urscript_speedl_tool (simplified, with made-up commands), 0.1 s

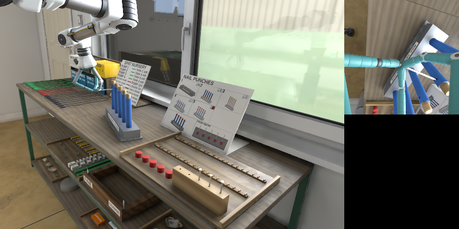R -371 352 1210, 16 98 8, 88 -17 44, 4, tips 0 -11 167, 6 4 166, -5 3 167. Base. Camera 509, 1 34 94, 100 -4 0

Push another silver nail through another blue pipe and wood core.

speedl(in_tool([0.010, 0.005, 0.001, 0.07, 0.08, -0.16]), a=5)
rq_move(255)
set_thumb([0.000, 0.000, 0.000])
set_index([0.000, 0.000, 0.000])
set_middle([0.000, 0.000, 0.000])
set_base([0.000, 0.000, 0.00])
